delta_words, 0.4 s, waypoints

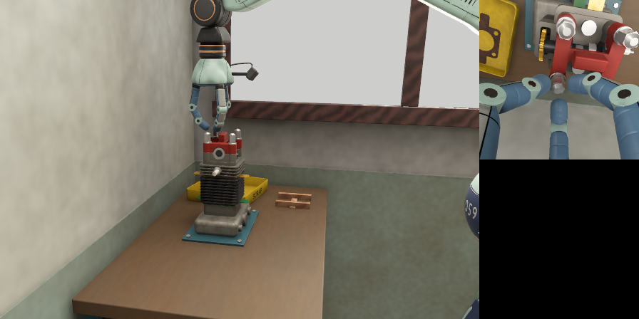R -59 170 996, 1 100 0, -55 1 -83, 19, tips 0 -18 147, 15 9 147, -15 9 146. Base. Camera 411, 0 25 97, 100 -1 0

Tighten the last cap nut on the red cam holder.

R down 8 ccw 49 open 1t500500500i500500500m500500501 B500500500
